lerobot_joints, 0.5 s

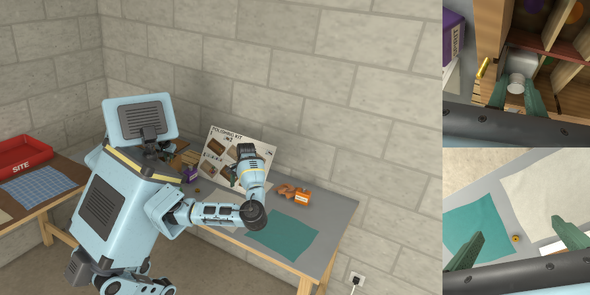R joints 145 66 -81 116 112 -112 55, 411 -329 193, 0 0 -100, 1 100 0, 110. L joints 147 54 -99 136 88 -92 103, 428 235 98, 32 13 -94, -39 92 0, 26. Torso joints 328. Base. Camera -644 -1161 1137, 64 60 -48, 70 -71 6
{"right_j1.pos": 144.9, "right_j2.pos": 65.8, "right_j3.pos": -81.2, "right_j4.pos": 115.9, "right_j5.pos": 112.1, "right_j6.pos": -111.7, "right_j7.pos": 55.4, "right_grip.pos": 100, "left_j1.pos": 146.7, "left_j2.pos": 54.2, "left_j3.pos": -98.8, "left_j4.pos": 135.7, "left_j5.pos": 87.7, "left_j6.pos": -92.2, "left_j7.pos": 102.8, "left_grip.pos": 24, "t1.pos": 327.5, "forward.pos": 0.0, "left.pos": 0.0, "turn_left.pos": 0.0}

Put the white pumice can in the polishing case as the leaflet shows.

{"right_j1.pos": 144.9, "right_j2.pos": 65.8, "right_j3.pos": -81.1, "right_j4.pos": 115.9, "right_j5.pos": 112.1, "right_j6.pos": -111.7, "right_j7.pos": 55.4, "right_grip.pos": 100, "left_j1.pos": 146.4, "left_j2.pos": 54.1, "left_j3.pos": -98.9, "left_j4.pos": 135.8, "left_j5.pos": 87.4, "left_j6.pos": -92.1, "left_j7.pos": 103.1, "left_grip.pos": 21, "t1.pos": 327.5, "forward.pos": -0.1, "left.pos": -0.2, "turn_left.pos": 0.0}
